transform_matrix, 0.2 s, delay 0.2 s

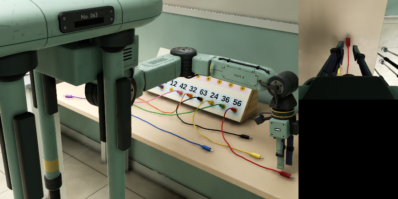R 565 -404 51, 0 -19 -98, -100 2 0, 26. Base. Camera -395 -631 636, 72 57 -40, 63 -77 3
matrix: -0.015 -1.000 -0.004 0.565 -0.982 0.016 -0.186 -0.404 0.186 0.001 -0.982 0.051; gripper: 0.026
base: 0.000 0.000 0.000

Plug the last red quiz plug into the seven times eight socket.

matrix: -0.015 -1.000 -0.002 0.565 -0.982 0.015 -0.187 -0.404 0.187 -0.001 -0.982 0.019
